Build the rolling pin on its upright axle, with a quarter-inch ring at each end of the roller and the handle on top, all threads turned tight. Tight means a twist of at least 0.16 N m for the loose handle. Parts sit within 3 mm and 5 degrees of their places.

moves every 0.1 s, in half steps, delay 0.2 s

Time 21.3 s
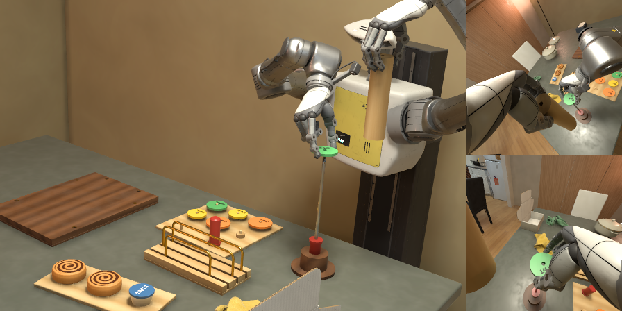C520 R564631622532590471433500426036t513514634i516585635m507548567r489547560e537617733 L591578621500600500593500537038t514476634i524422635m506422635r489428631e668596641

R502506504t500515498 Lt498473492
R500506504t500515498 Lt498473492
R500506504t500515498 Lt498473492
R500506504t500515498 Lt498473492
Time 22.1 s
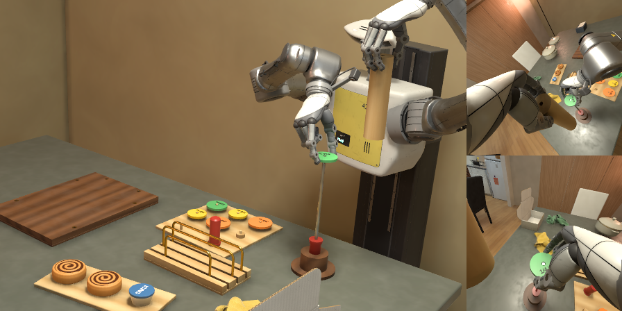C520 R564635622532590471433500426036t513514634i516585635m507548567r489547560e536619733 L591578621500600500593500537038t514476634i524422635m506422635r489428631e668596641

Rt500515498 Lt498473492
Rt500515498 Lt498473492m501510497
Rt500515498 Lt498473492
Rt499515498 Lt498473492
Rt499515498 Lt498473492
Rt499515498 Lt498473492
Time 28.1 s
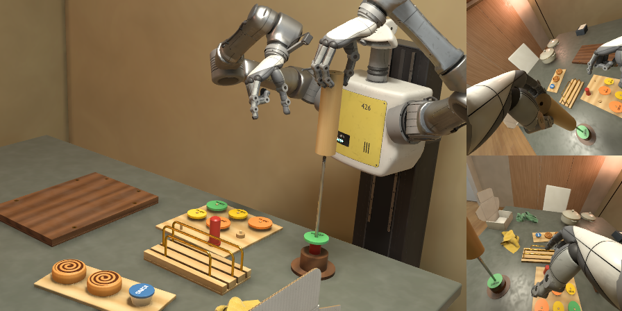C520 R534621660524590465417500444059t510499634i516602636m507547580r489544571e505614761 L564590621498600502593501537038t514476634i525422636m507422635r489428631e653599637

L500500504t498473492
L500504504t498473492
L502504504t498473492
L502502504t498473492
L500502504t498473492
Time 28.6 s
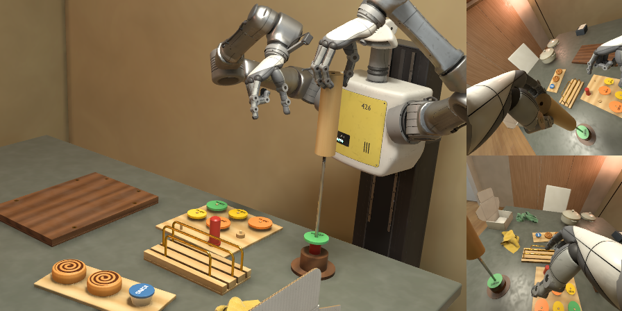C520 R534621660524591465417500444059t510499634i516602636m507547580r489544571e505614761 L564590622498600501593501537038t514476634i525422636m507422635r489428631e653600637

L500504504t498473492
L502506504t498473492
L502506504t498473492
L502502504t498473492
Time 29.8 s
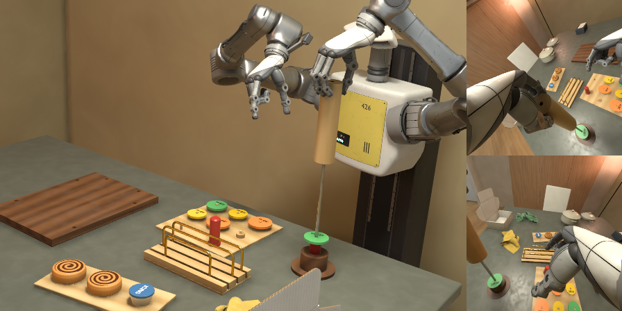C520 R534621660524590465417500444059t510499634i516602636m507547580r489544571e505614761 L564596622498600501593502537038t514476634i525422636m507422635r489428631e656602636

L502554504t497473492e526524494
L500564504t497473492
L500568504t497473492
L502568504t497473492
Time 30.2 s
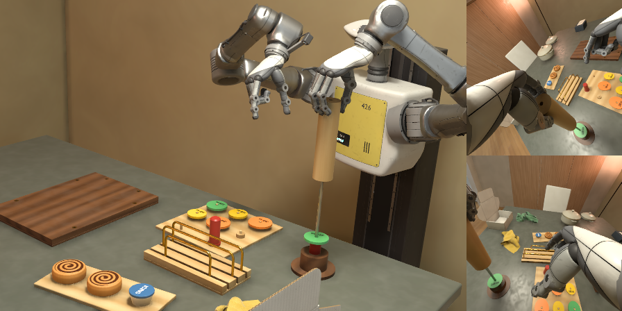C520 R534621660524590465417500444059t510499634i516602636m507547580r489544571e505614761 L565607622498600501593502537038t514476634i525422636m507423635r489428631e661606635

L502570504t497473492
L502570504t497473492
L501570502t497473492
L501570502t497473492
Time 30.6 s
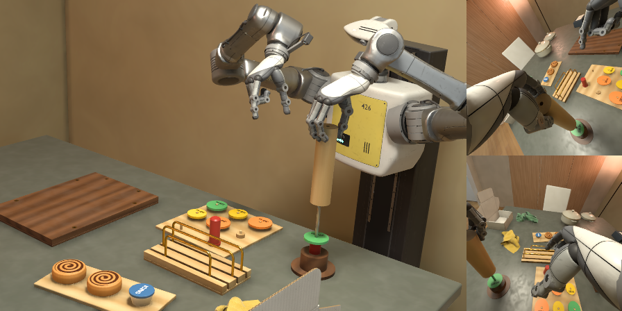C520 R534620660524590465417500444059t510499634i516602636m507547580r489544571e505614761 L565623622498600501593502537038t514476634i525422636m507423635r489428631e668612634

L500566504t497473492
L500560504t497473492e515516499
L502544504t497473492e511512499
L502526504t497473492e506508499
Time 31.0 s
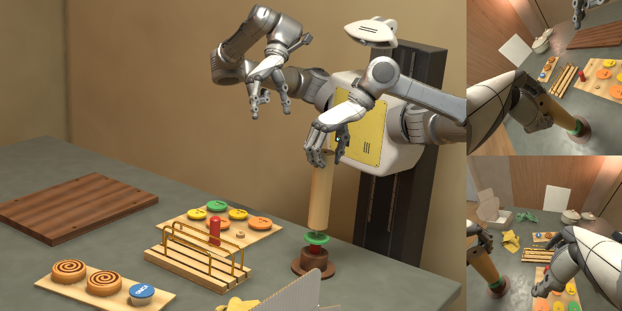C520 R534621660524591465417500444059t510499634i516602636m507547580r489544571e505615761 L564639622498600501593502537038t514476634i525422636m507423635r489428631e673617634

L500510504t497473492
Lt497473492
Lt497473492
Lt497473492
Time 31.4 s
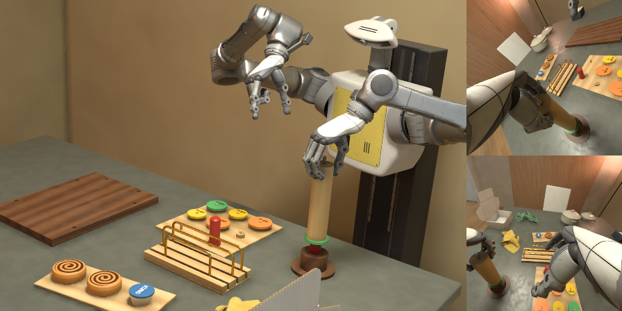C520 R534621660524591465417500444059t510499634i516602636m507547580r489544571e505614761 L564644622498600501593502537038t514476634i525422636m507423635r489428631e675618634

R500500504 Lt498479495i498514497m500507498
R494514512500502500500 Lt499493499i499505499m500502499
R486530522500504500500 Lt500501500i500499500m500499500
R474552534500506500500e470544525 Lr500499500
R464572546500506500500e462558536 L499494503i500499500m500499500r500498500
R461584552500508500500e460560546 L499480503t500500499i500499500m500499500
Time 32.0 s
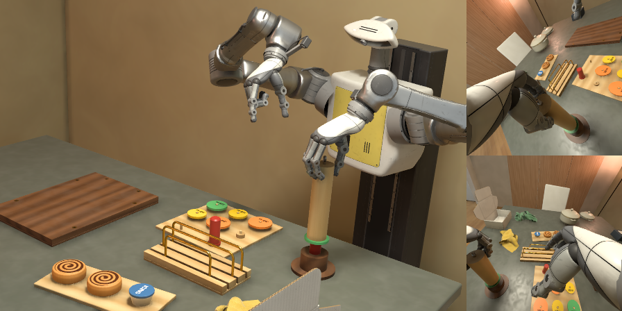C520 R532624662523591465417500445059t510499634i516602636m507547580r489544571e503617763 L565644622498600502593502537040t514478634i525421636m506422635r489428631e675618634

R460588555500510500500e460560555 L502458504t500502500i500497500m500497500r500496500
R461588554502508499500e464564555 L502434504t499507500i500494500m500494500r500491500
R460588555502508499500 L502418504500498500500t499509501i500492500m500491500r500485500
R459590553502510499500 L499418503500488500500t499508500i500493500
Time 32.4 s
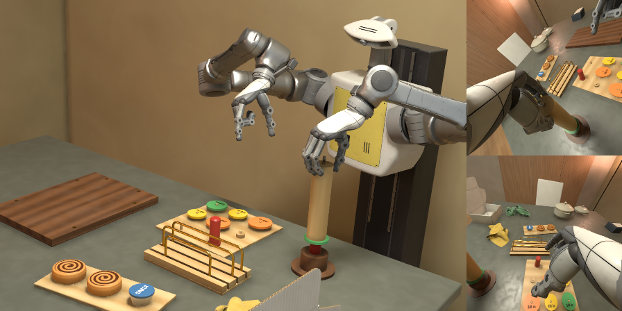C520 R524641672521590463413500450059t510499634i516602636m507547580r489544571e494629773 L564640622498600502593501537043t514479633i525419636m507420635r489426631e674617634

R459590553501510502500 L498426505500476500500r500492500
R459590553501508502500 L496440515497468499500
R460588555502508499500 L495456527497464499500m500499500
R460588555502510499500e488560563 L490472536499464498500
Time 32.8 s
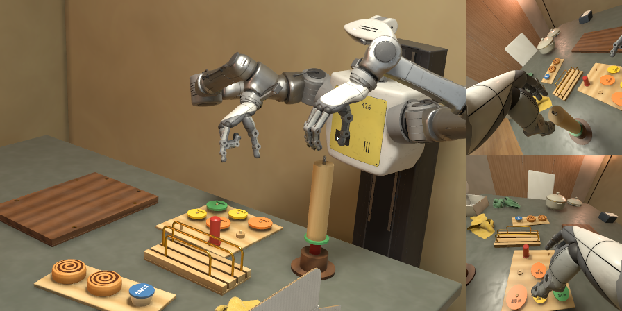C520 R515661683518590462410500456059t510499634i516602636m507547580r489544571e488641787 L564624622497600502589501545061t512488634i525410636m507411635r489411631e669612634

R459588553500510500500 L489484536499466498500
R462586547500508500500 L491504528499478498500
R471580541500506500500 L497518517499488498500
R482564526500504500500 L501516506
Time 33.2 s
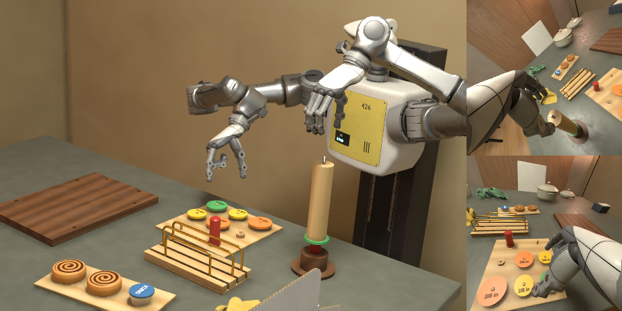C520 R506680694516591461407500462059t510499634i516602636m507547580r489544571e485653801 L563618628498600501575501566062t512488634i525410636m507410635r489410631e662608634

R493546514
R498522505500502500500
hold
hold
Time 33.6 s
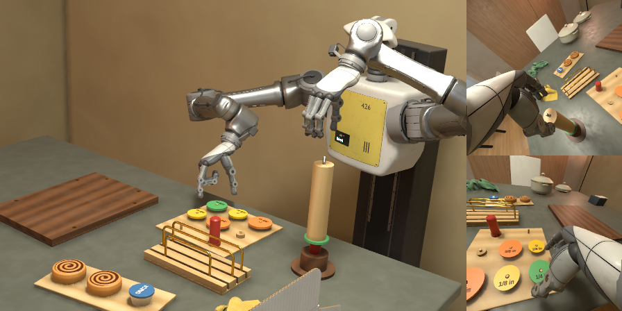C520 R502695700515591460406500465059t510499634i516602636m507547580r489544571e485661810 L562620630499600500571501570062t512488634i525410636m507410635r489410631e661609634

hold
hold
hold
R502498499
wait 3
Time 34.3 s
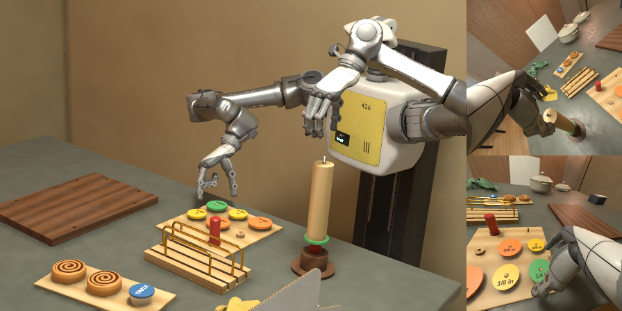C520 R502696700515590460406500466059t510499634i516602636m507547580r489544571e486661809 L562620630499600500571501570062t512488634i525410636m507410635r489410631e661609634

R501514502t500503500i500497500
R501530502t501506500i500494500
R501534502t501509500i500491500
R502530504t501510500i500490500
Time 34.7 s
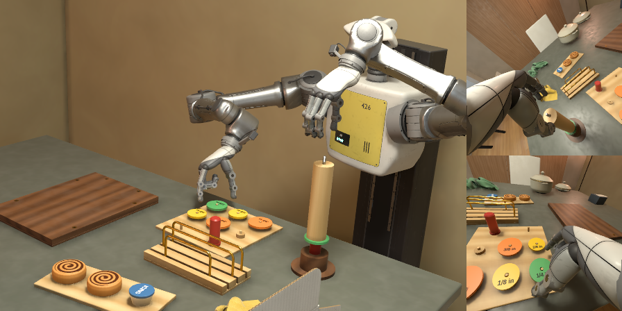C520 R502698700515590460406500465057t510501634i516600636m507547580r489544571e486662809 L562620630499600500571501570062t512488634i525410636m507410635r489410631e661609634

R502518504t502510500i500489500
Rt502510500i500489500
Rt501509500i500496500
Rt499497500
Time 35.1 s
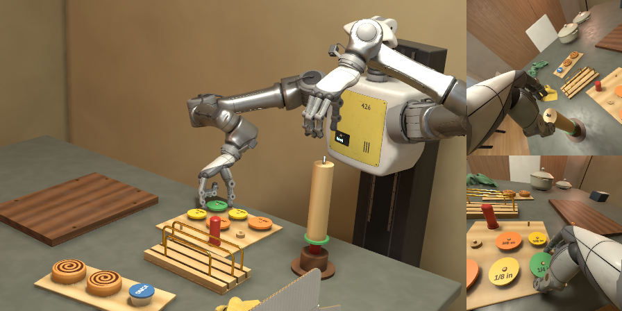C520 R502703700515590460406500466038t512513634i516587636m507547580r489544571e486665810 L562620630499600500571501570062t512488634i525410636m507410635r489410631e661609634

Rt500501499i501494499m500500499
Rt500507499i501487498m500500497r500500497
Rt501514499i502485498m500500496
Rt500514499i501487498r500500497
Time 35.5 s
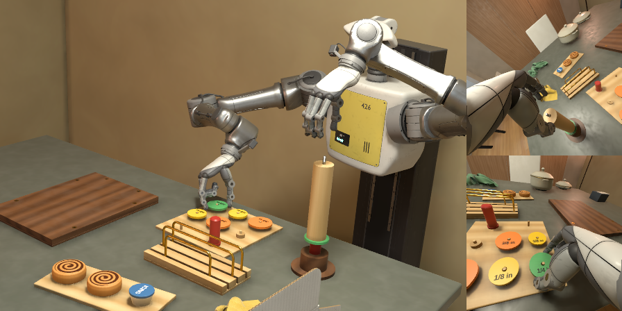C520 R502703700515590460406500466035t513514634i516583635m507547579r489544571e486665810 L562620630499600500571501570062t512488634i525410636m507410635r489410631e661609634

Rt501515498i501486498m500500497r500500497
Rt501515498m500500497r500500497
Rt501515498m500500497r500500497
Rt501514498m500500497r500501497
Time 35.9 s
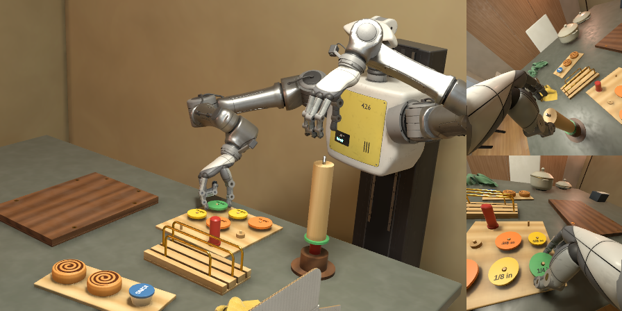C520 R502703700515590460406500466033t513515634i516582635m507547575r489544566e486665810 L562620630499600500571501570062t512488634i525410636m507410635r489410631e661609634

R501494502t501514499m500500497r500501497
R501480502t501514499m500500497r500501497
R501462502t501514499m500500497r500501498 L499500503
R507438506500496500500t501515498m500501497r500501498 L487510506500498500500
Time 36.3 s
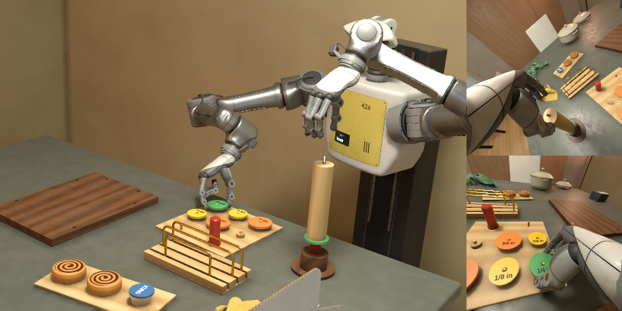C520 R502703700515590460406500466034t513515634i516582635m507547571r489545563e486665810 L562620630499600500571501570062t512488634i525410636m507410635r489410631e661609634

R512418512500492500500t501515498r500501499e493460499 L474524510500494500500
R518406516500488500500t501515498r500501499e494456501 L454542515500492500500
R521398517500486500500t501514498 L438558518500488500500
R521392517500486500500t501514498 L428568521500486500500
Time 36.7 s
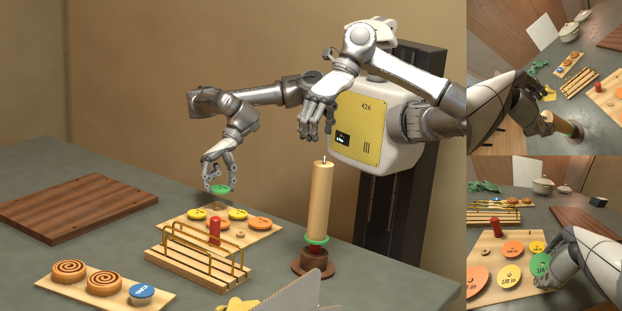C520 R504688701516590460407500462034t513515634i516582635m507548568r489546560e485658810 L558624631499600500569501572062t512488634i525410636m507410635r489410631e658610634

R524392517502484499500t501514498 L424572523498486501500e420526496
R524394517502484499500t501515498 L423572524498486501500e416528500
R524392517500484500500t501515498 L423572524500486500500e413532504
R522392518500486500500t500514498 L422572522500484500500e410536507
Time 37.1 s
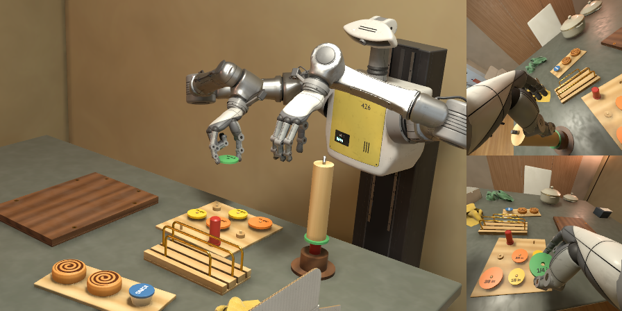C520 R509666705520591463412500452034t513515634i516582635m507548568r489547560e484646811 L542639635499600500562501579062t512488634i525410636m507410635r489410631e644614632

R524392517499486498500t500514498 L424572521498484501500e410538512
R523392516499484498500t500514498 L424574521498486501500e415536516
R523394516500484500500t500515498 L424574521498486501500
R524396517500486500500t500515498 L422572522500486500500
